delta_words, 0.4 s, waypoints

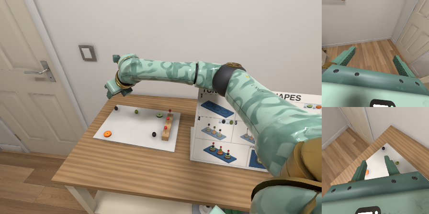R -194 342 539, -50 73 47, 68 -2 74, 52. L -589 216 -266, -81 43 40, 49 12 86, 110. Base. Head -38 38. Camera 540, 0 61 79, 100 0 0

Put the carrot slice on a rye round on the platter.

R left 51 down 141 near 70 tipnear 1 ccw 6 tipright 1 L right 0 B500500500
